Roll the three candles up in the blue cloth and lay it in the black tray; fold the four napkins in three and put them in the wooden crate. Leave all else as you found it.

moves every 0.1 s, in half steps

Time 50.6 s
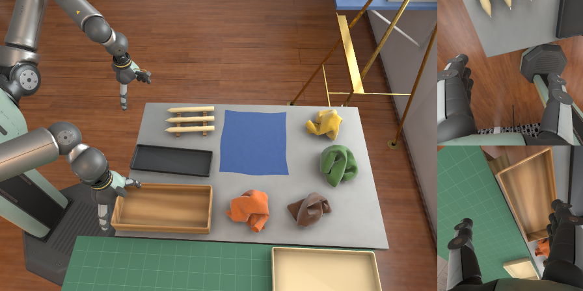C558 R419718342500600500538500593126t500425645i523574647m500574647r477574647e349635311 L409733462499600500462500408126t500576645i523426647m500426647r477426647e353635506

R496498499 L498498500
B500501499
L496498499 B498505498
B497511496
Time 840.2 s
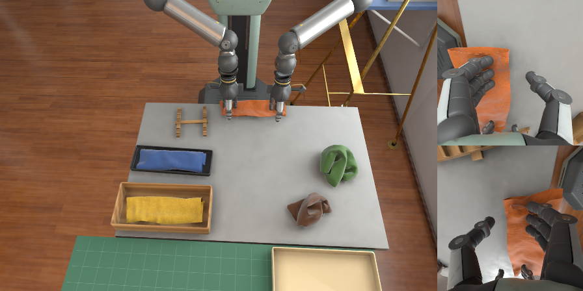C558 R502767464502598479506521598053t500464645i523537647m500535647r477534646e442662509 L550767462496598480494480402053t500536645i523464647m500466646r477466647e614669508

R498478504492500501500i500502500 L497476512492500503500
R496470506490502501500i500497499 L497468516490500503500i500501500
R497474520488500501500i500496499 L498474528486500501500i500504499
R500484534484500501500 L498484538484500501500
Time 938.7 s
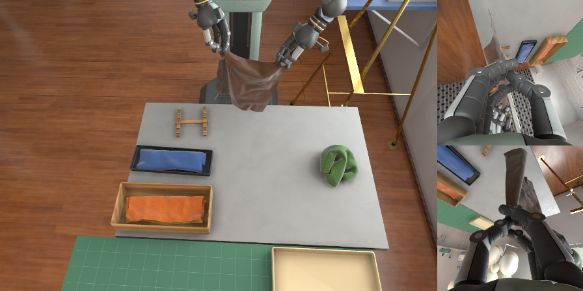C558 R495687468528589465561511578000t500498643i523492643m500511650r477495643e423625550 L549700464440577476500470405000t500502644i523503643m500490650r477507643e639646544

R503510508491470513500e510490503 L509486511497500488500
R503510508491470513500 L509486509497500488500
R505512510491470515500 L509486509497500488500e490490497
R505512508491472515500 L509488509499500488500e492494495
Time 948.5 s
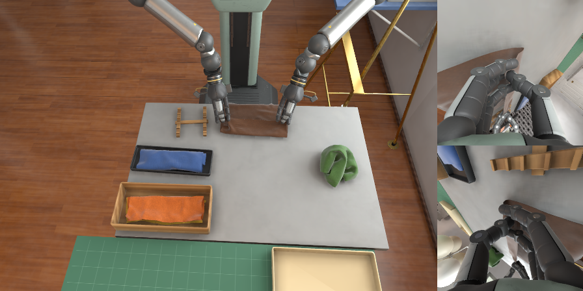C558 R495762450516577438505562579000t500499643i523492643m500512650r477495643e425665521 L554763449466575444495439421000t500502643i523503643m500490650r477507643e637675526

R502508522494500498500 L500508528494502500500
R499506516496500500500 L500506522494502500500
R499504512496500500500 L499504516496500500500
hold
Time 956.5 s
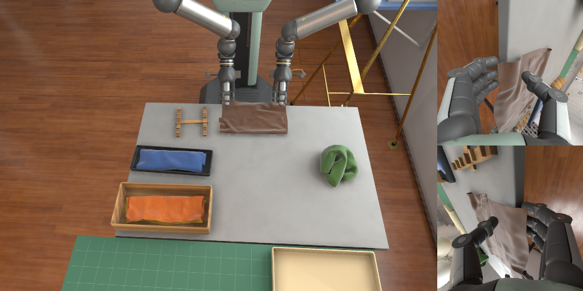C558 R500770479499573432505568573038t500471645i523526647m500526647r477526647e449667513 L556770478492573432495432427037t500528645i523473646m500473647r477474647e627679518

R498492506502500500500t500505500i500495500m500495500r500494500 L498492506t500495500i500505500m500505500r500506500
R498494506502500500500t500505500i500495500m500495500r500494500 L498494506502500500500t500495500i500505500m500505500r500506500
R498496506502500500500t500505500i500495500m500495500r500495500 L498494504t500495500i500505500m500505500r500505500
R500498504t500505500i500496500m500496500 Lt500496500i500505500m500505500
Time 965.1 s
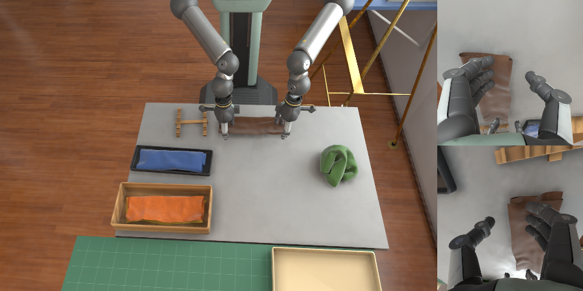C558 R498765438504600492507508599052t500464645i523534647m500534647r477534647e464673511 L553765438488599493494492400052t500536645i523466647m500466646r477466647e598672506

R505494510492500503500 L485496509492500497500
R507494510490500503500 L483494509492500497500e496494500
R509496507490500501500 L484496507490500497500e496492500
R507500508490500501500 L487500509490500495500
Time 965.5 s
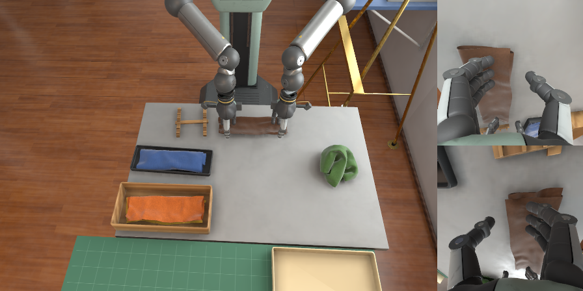C558 R499764439503599486507514599052t500464645i523534647m500534647r477534647e459670512 L550764439491599487494486401052t500536645i523466647m500466646r477466647e599670507

R503504508490500503500 L493504509490500495500
R501508508490500501500 L495508508490500495500
R501508508492500501500 L498508506492500495500
L498504504
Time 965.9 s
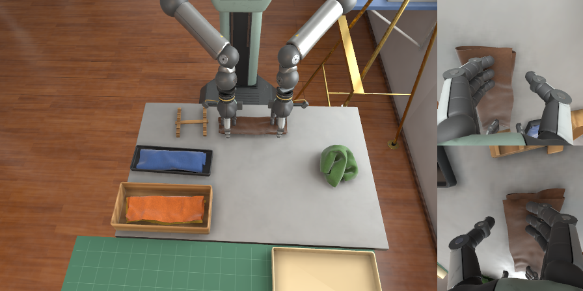C558 R500766440502598479506521598052t500464645i523534647m500534647r477534647e455670512 L549766441495598479493479402052t500536645i523466647m500466646r477466647e600670507

hold
hold
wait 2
R498500502 L500500502
R500502502 L500502502
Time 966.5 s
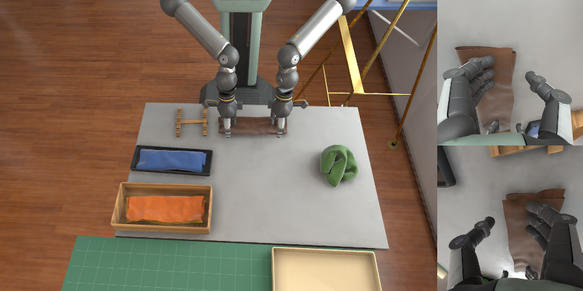C558 R500766440502598479506521598052t500464645i523534647m500534647r477534647e455670512 L549766441495598479493479402052t500536645i523466647m500466646r477466647e600670507

R500504502 L500502502
L498502502
R498502504 L498502504
hold
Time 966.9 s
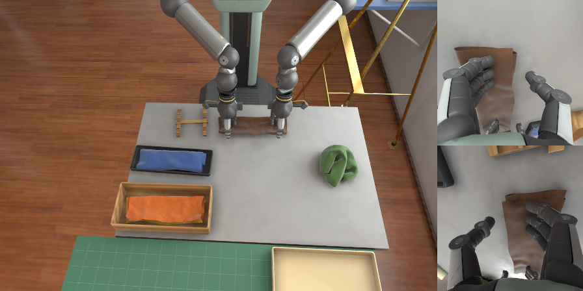C558 R500767440502598479506521598052t500464645i523534647m500534647r477534647e455670512 L549767441495598479493479402052t500536645i523466647m500466646r477466647e600670507

L500500502
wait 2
Ri500501500
R500500502
L498500502
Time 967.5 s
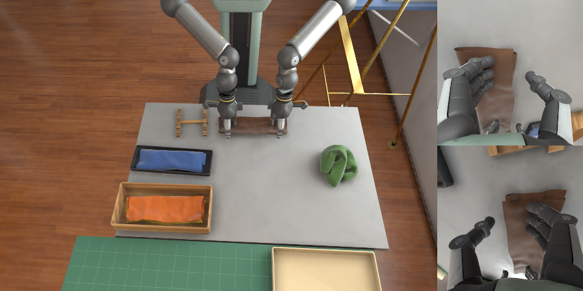C558 R500767440502598479506521598052t500464645i523534646m500534647r477534647e455670512 L549767441495598479493479402052t500536645i523466647m500466646r477466647e600670507

R500502502 L498502502
L500502502
R498502502i500502501 L500502502
hold
L500502502
hold
Li500498501
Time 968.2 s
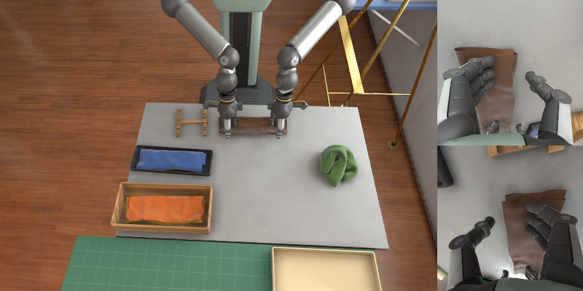C558 R500767440502598479507521598052t500464645i523534646m500534647r477534647e456671512 L549768441495598480493479402052t500536645i523466646m500466646r477466647e600671507

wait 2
R500502504i500503501 L500504504
R501502508 L501502508
R499502512 L501502510i500497501
R499502516 L501502514
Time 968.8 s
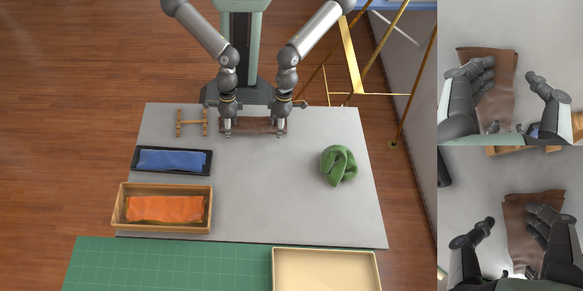C558 R500767441502598479506521598052t500464645i523533646m500534647r477534647e455670512 L549768441495598480493479402052t500536645i523468646m500466646r477466647e601671507

R499502520i500505501 L499502518i500495501
R500502522 L500502522
R500502524 L502502522i500494501
R500502528i500506501 L502502524
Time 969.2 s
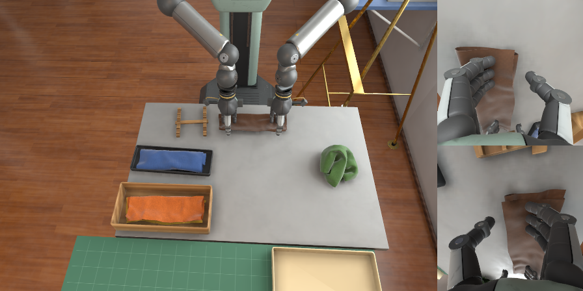C558 R501767445502598479506521598052t500464645i523533646m500534647r477534647e452669512 L549768445495598479493479402052t500536645i523468646m500466646r477466647e603670508

R500502532 L502502528
R500502532 L502502530i500493501
R500502532i500507501 L500502530m500499501
R500502532 L500502530i500493501
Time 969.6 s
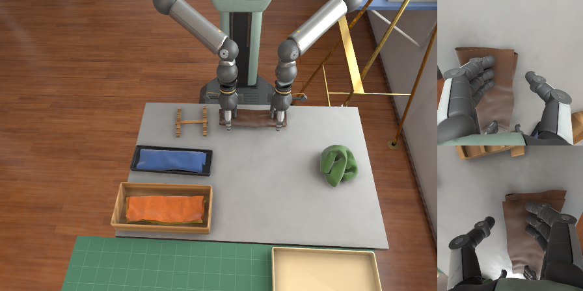C558 R501767452502598479506521598052t500464645i523533646m500534647r477534647e448668513 L550768451496598479493479402052t500536645i523467646m500466646r477466647e607670509

R500502534 L500502530i500493501
R500502534 L502502530i500493501
R500502532 L502502530
R500502532i500506501 L502502530
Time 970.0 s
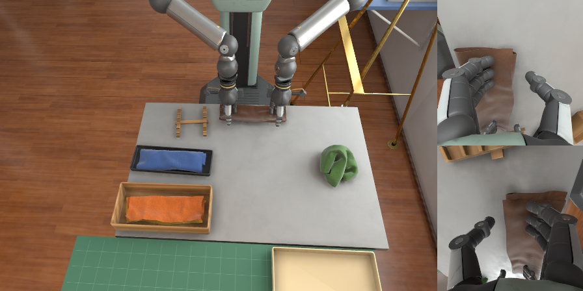C558 R501767458502598479506521598052t500464645i523534647m500534647r477534647e445667514 L550767456495598479493479403052t500536645i523465647m500465647r477466647e610669510

R500502530i500506501 L502502528
R500502526 L500502524
R500502524 L500502522
R500502522 L501502520m500500499
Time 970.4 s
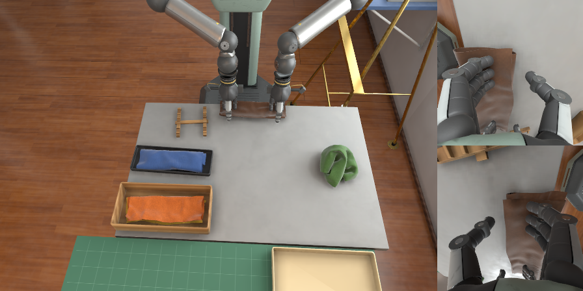C558 R502767463502598479506521598052t500464645i523535647m500534647r477534647e443666514 L550767461496598479493479403053t500536645i523465647m500465647r477466647e612669511

R499502518 L501502516
R499502514 L499502512
R501502510 L499502510i500495501
hold
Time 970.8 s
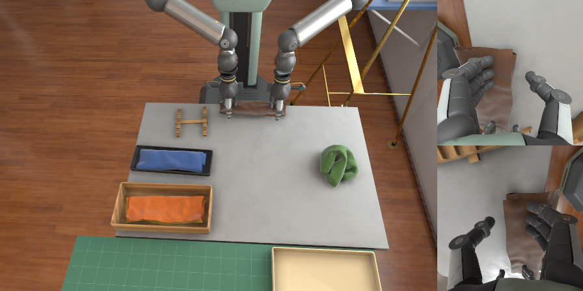C558 R502767466502598479506521598052t500464645i523535647m500534647r477534647e442666514 L550767463496598479493479402052t500536645i523465647m500465646r477466647e613669512

hold
R498502504
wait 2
Li500496501
Ri500505501
R498500502 L500498502
R500492498498500498500i500504501 L498492502496498502500
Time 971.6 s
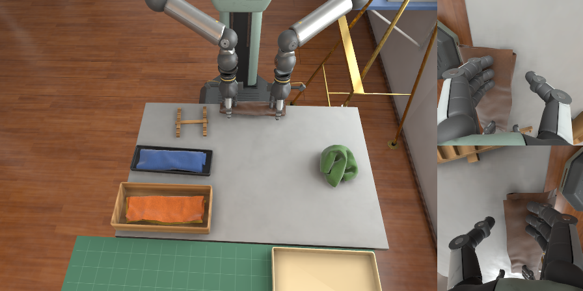C558 R502767466502598479506521598052t500464645i523536647m500534647r477534647e442666514 L551767464496598479493479402052t500536645i523464647m500465646r477466647e613669512

R500484496494500498500i500504500 L498482504494498502500
R500474496490500499500i500501500 L498472506492500503500i500498500
R500470504488500501500i500497499 L499468514488500503500i500502499
R500476524484500501500 L500476530484498501500i500504499
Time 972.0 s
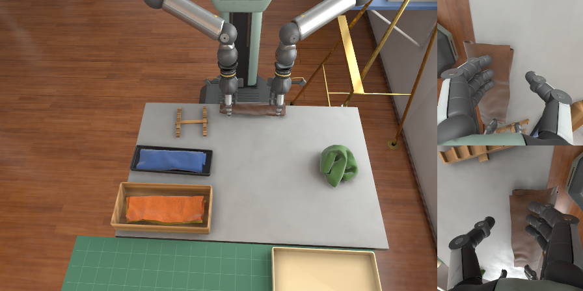C558 R502762465502596473506527596052t500464645i523538647m500534647r477534647e440663516 L550762465494596474494473404052t500536645i523462647m500465646r477466647e617667514

R501486544480500501500i500496500 L501486546480500501500
R502492552478500502500i500498500 L502492554478500502500
R502494554478500502500 L502494556478500502500
R504494554478500502500 L502496554478500500500
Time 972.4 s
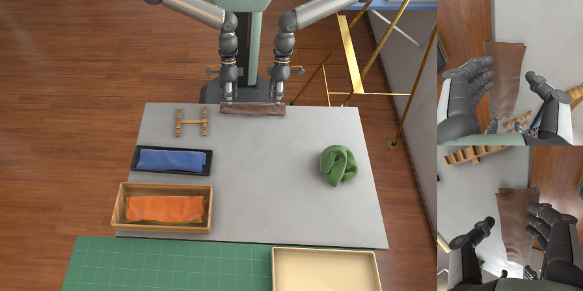C558 R503760476501590457506543590052t500464645i523535647m500534647r477534647e438661517 L551760476493590457495456410053t500536645i523465647m500465646r477466647e622666518

R501500550478500502500t500499500m500501500r500501500e522488498 L501500550478500500500t500501500i500499500m500499500r500499500e500496502
R501512542476502502500 L501512544476500502500
R500526532474502502500t500498500i500501500m500502500r500502500 L500524532474500502500t500503500i500498500m500498500r500498500
R502538522472500502500t500498500i500502500m500502500r500502500 L502536522472500500500r500498500
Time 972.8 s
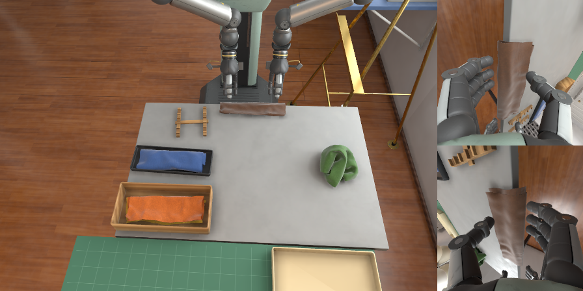C558 R503763484500580440506559580055t500463645i523535647m500535647r477535647e445660516 L552763484492580441496440420055t500537645i523464647m500464646r477465646e621668516

R501542512474500502500t500498500 L501542512474500500500m500498500r500498500
R500542502480500501500t500497500i500502500m500502500r500502500 L498542502480500501500t500502500i500498500r500498500
R500536496486500501500i500502500 L498536494486500501500t500502500m500498500r500498500
R498528494492500501500i500502500m500502500r500502500 L497528492492500501500r500498500
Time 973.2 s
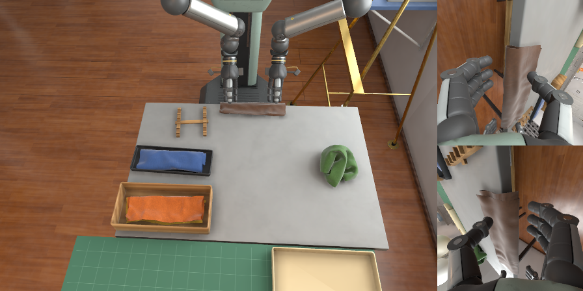C558 R504772484499572430505570572059t500461645i523537647m500537647r477537647e456668512 L552772483492572431496430428059t500539645i523462646m500463646r477463646e617677512

R498518496496500500500 L498518496496500500500
hold
R500502502498500500500 L498500502498500500500
hold
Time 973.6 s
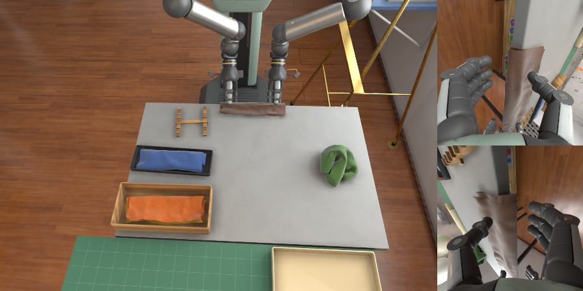C558 R503774483499570429505571570060t500461645i523538647m500538647r477538647e457671511 L552774483492570429497429430060t500539645i523462646m500462646r477462646e617680512

R498498502
R498498500
R498498498 L498496498
R497498492 L497496492t500501500i500499500m500499500r500499500
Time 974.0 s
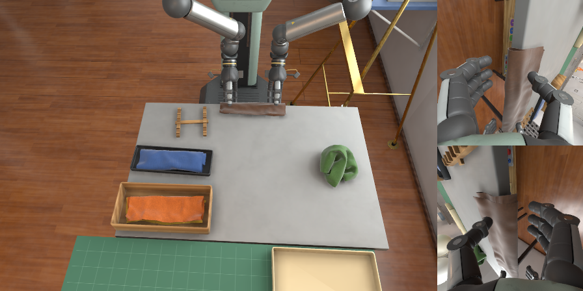C558 R503774483499570429505571570060t500461645i523538647m500538647r477538647e457671511 L552774482492570429497429430060t500539645i523462646m500462646r477462646e618680512

R497496486 L497498486500502498500
R497496482 L497498482
R499498480502500502500 L497496480t500501500i500499500
R499496482i500499500m500499500r500499500 L497496480t500499500i500501500m500500501r500501500e504492502
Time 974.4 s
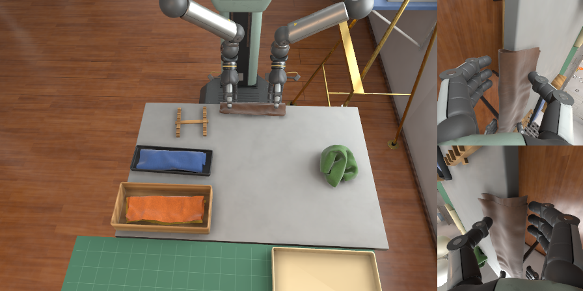C558 R503774478498571430505570571060t500461645i523538647m500538647r477538647e454671512 L551774478492570430495429430061t500540645i523461646m500461646r477461646e619680513

R497494486t500501500 L497496484t500499500
R497494492t500503500i500498500m500498500r500498500 L497494490502500500500t500498500i500502500m500503500r500502500
R498494498t500502500i500499500m500499500r500499500 L498494500t500497500i500501500m500501500r500501500
R500492504t500506499i500497500m500497500r500497500 L498492506t500499500
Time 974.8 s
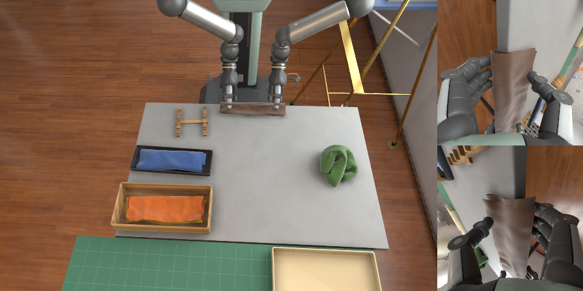C558 R503773476498571430505570571057t500462645i523537647m500537647r477537647e452670512 L551773476492571430495430429058t500538645i523463646m500463647r477462646e620678513

R500490506502500500500t500502500i500498500m500498500r500498500 L499492508t500497500i500503500m500503500r500503500
R501490508t500504500i500495500m500495500r500495500 L498492506502500498500t500495500i500505500m500505500r500505500
R499492508t500505500i500495500m500495500r500495500 L498492506i500505500m500505500r500505500
R498492506502500500500i500495500m500495500r500495500 L498490506502500500500t500495500i500505500m500505500r500505500
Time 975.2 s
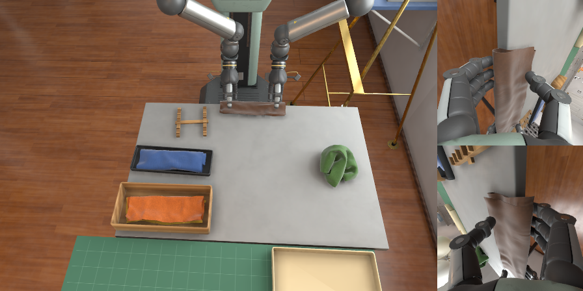C558 R503771477498572430505570572049t500466645i523533647m500533647r477533647e452668512 L551772477492572431495430428051t500535645i523466647m500466647r477466646e619677513

R498492506t500505500i500495500m500495500r500495500 L499490508t500495500i500505500m500505500r500505500
R498492506502500500500t500505500i500495500m500495500r500495500 L499492508502500500500t500495500i500505500m500505500r500505500
R498494506502500500500t500505500i500494500m500495500r500495500 L499492508t500495500i500505500m500505500r500505500
R500494506504500500500t500505500i500494500m500495500r500495500e496490502 L499492508502500500500t500495500i500505500m500505500r500505500
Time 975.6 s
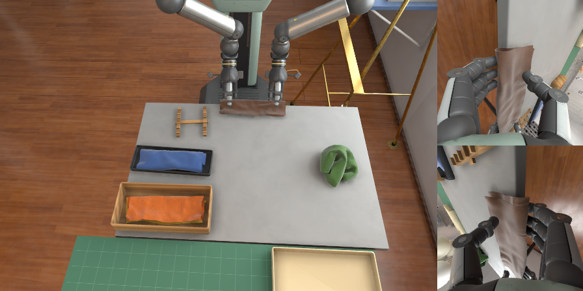C558 R503770478498573432505568573038t500472645i523527647m500527647r477527647e451667513 L551770478492573432495431427041t500530645i523472647m500472647r477472647e619676513

R500494506t500505500i500494500m500495500r500495500 L499492508504500500500t500495500i500505500m500505500r500505500
R500494506t500505500i500494500m500495500r500495500 L500492506t500495500i500505500m500505500r500505500
R498494504t500502500i500499500m500498500r500498500 L500494504t500495500i500505500m500505500r500505500
R498496502502500500500t500505499i500497499m500497499r500497499 L498496504t500499500i500501500m500501500r500501500
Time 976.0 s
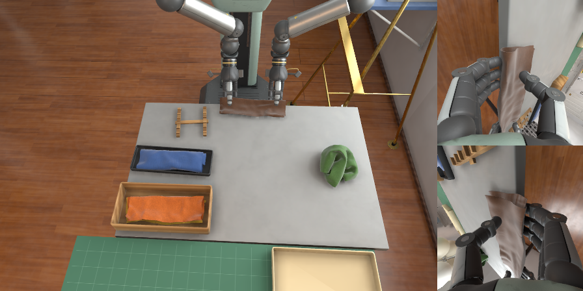C558 R503769479499574433505567574028t500476645i523521647m500522647r477522647e451666513 L551769479492574433495433426029t500525645i523478647m500477647r477477646e619675514

R498498502t500502500i500499500m500498500r500498500 Lt500494498i500503499m500503499r500502499
Rt500504499i500497499 Lt500498500i500502500m500502500r500502500
Rt500499500i500500501m500501500r500501500 Lt500496499i500502500m500502500r500502500
Rt500501500i500499500m500499500r500499500 Lt500492497i500504499m500505499r500504499
Rt500500501 Lt500500501i500501500m500501500r500501500
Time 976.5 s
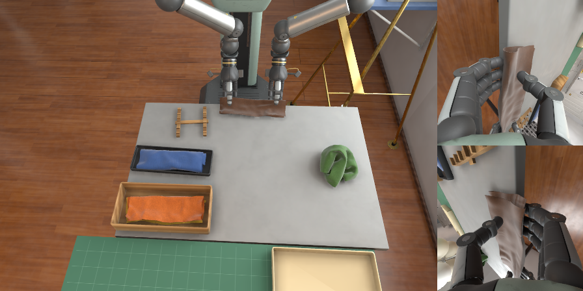C558 R503769479499575433505567574024t500479644i523520647m500521646r477521646e451665513 L551769479492574433495433426021t500520644i523481646m500481646r477480646e619674514

Lt500497500i500502500m500502500r500501500
Lt500504502i500498501m500498501r500498501
hold
L498496506t500502500i500499500m500499500r500500501
L499496508t500505500i500496500m500496500r500497500
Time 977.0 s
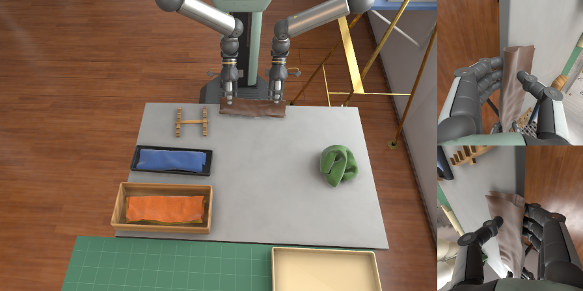C558 R503769479499575433505567574023t500479645i523519647m500520646r477520646e451665513 L551769480492574433495433426023t500521645i523480647m500480647r477480647e619674514

L499496510502498500500t500501500i500499500m500499500r500501500
L501500510t500504500i500497500m500497500r500497500
L500504506500500500500t500502500i500499500m500499500r500499500
L500510504t500504500i500496500m500496500r500496500
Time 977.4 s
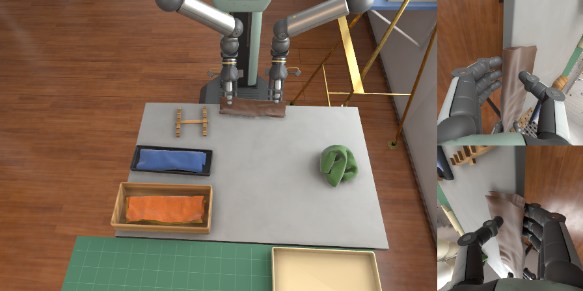C558 R503769479499575433505567574023t500479645i523519647m500520646r477520646e451665513 L551770481492575434495433426029t500524645i523478647m500478647r477478647e619674513

L498514502i500498500m500498500r500498500
L498514498t500503500i500497500m500497500r500497500
L498510494i500499500m500499500
L499506492t500503500i500497500m500497500r500496500
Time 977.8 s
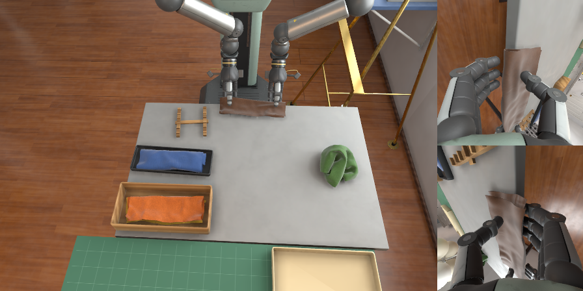C558 R503769479499575433505567574023t500479645i523519647m500520646r477520646e451665513 L551773480492574434495433426034t500527645i523475647m500475647r477475647e619677513

L499504492t500504500i500496500m500496500r500496500
L497502492m500496500
L498502494r500498500
L498500498
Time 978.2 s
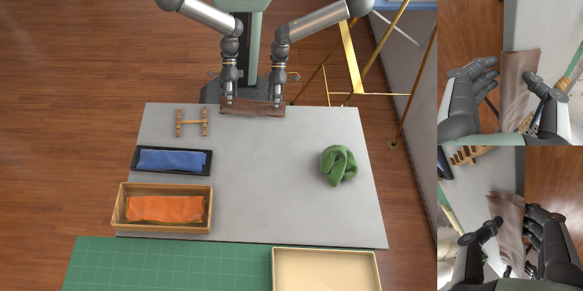C558 R503769479499575433505567574023t500479645i523519647m500520646r477520646e451665513 L551774478492574434495433426042t500530645i523471647m500471647r477471647e620678513

hold
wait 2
L498500502
hold
L500502502
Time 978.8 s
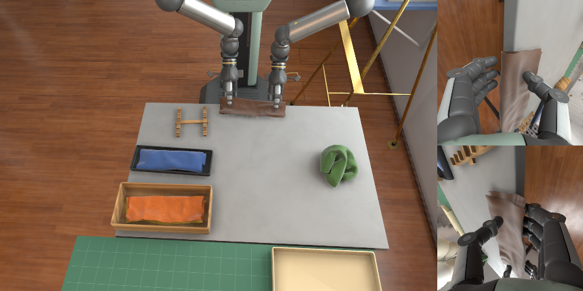C558 R503769479499575433505567574023t500479645i523519647m500520646r477520646e451665513 L551774478492574434495433426042t500531645i523471647m500471647r477471647e620678513

hold
L500500502
L498500502
L498502502
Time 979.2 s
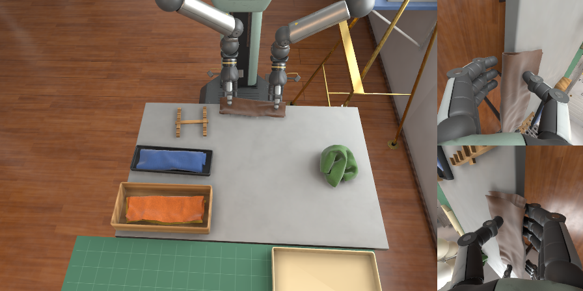C558 R503769479499575433505567574023t500479645i523519647m500520646r477520646e451665513 L551774478492575434495433426042t500531645i523471647m500471647r477471647e620679513

hold
L498500502
L498500502
L498500502
